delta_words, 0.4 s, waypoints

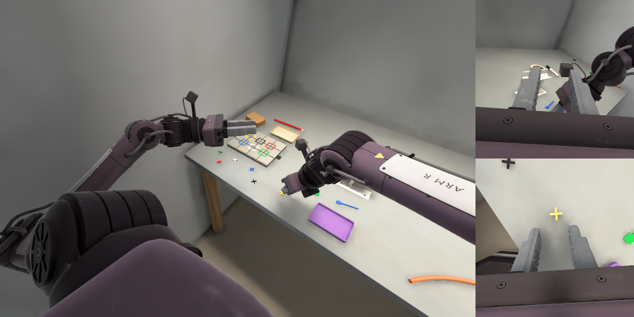R 168 514 384, -16 91 38, 93 0 38, 32. L 35 316 436, 100 -5 5, 3 -26 -97, 32. Camera 590, 0 71 71, 100 0 0

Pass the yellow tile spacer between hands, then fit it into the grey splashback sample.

R left 11 down 60 away 32 tipaway 9 tipleft 3 L right 0
